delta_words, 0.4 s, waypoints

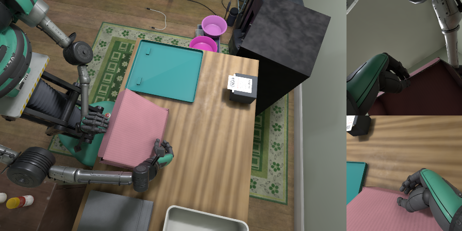R -38 781 149, -21 58 79, 82 54 -18, 15, tips 16 32 124, 21 62 125, 4 63 125, -12 64 122, -28 64 110. L -244 687 178, 94 -27 -22, 26 96 -7, 2, tips 15 -38 125, 21 -54 125, 4 -57 125, -12 -54 121, -27 -53 109. Base. Camera 1703, 2 95 33, 100 -2 0

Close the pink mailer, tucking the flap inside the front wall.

R left 4 down 2 away 2 tipleft 2 open 8t497493500i500505500m500505500r500495496l499502500 L right 17 down 13 near 3 tipaway 1 tipleft 2 close 2t502484493i500505498m500506498r500500499l499498500 B500500500
